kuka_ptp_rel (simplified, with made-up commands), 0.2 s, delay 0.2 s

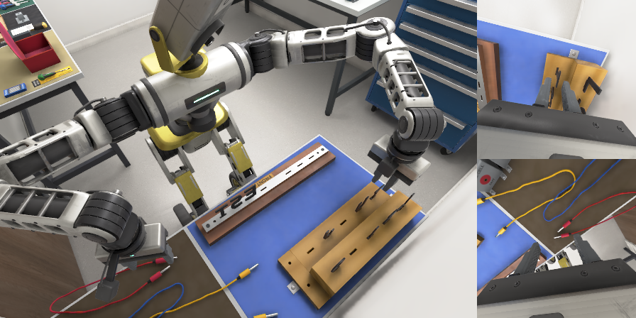R joints 130 69 -117 118 -73 93 72, 364 -300 878, 0 0 -100, -44 -90 0, 66. L joints 107 45 -107 84 102 -87 -51, 506 261 831, -1 0 -100, 100 4 -1, 22. Torso joints 238. Base. Camera 631 -213 1439, -53 29 -79, 56 82 -7

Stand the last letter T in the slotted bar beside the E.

L: PTP_REL {A1 -0.06, A2 -0.06, A3 0.03, A4 -0.21, A5 0.08, A6 -0.07, A7 0.07}
